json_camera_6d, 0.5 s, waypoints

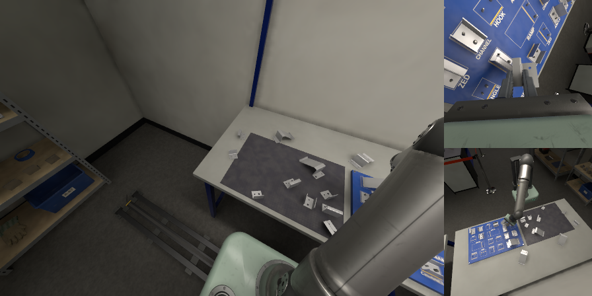R 644 247 510, 36 89 29, 15 25 -96, 16. Base. Camera 660, 0 -64 -77
{"arm": {"position": [0.644, 0.247, 0.510], "rotation": [0.923, -0.382, 0.042, 0.147, 0.249, -0.957], "gripper": 0.016}, "base": [0.000, 0.000, 0.000]}

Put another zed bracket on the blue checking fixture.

{"arm": {"position": [0.778, 0.296, 0.471], "rotation": [0.849, -0.363, -0.383, -0.198, 0.453, -0.869], "gripper": 0.011}, "base": [0.000, 0.000, 0.000]}
